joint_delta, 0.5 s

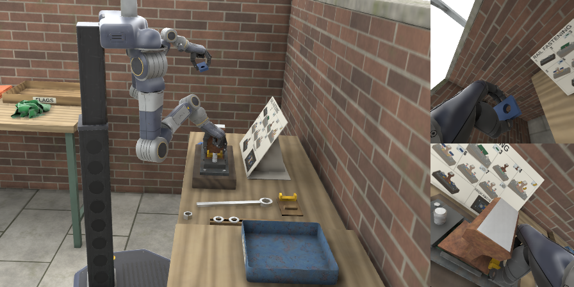R joints 56 6 -105 108 -27 -88 61, 379 -44 117, 0 0 -100, 97 -25 0, 41, tips 16 8 124, 15 83 125, 6 45 62, -10 43 56, -22 41 51. L joints 78 38 -31 121 44 -91 -19, 423 440 387, 34 23 -91, -94 4 -34, 38, tips 16 -19 124, 24 -72 126, 6 -72 125, -10 -43 56, -22 -42 51. Torso joints 681. Base. Camera -83 -1739 820, 25 90 -36, 97 -25 5

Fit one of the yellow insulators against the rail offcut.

R506526470477516515539485t501518499i501482498m500499501r500500500l500500500 L500501500501501499501485t504459485i497521494m500521491r500500500l501501501
